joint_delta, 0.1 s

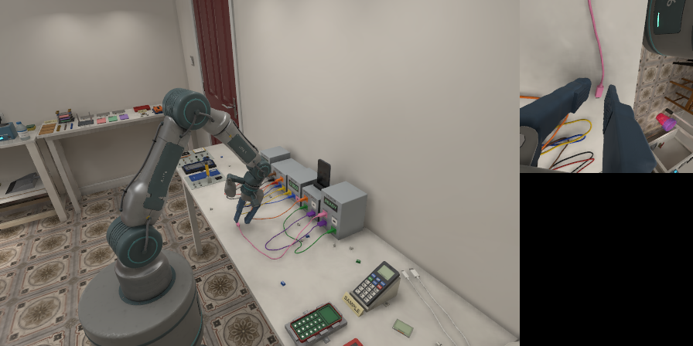R joints -12 29 114 15 56 -65, 421 142 45, -35 15 -92, -85 37 38, 26. Torso joints 113. Base. Camera 43 -778 776, 41 78 -47, 87 -49 -5

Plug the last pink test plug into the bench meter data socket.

R491509484477516468500 B500500500
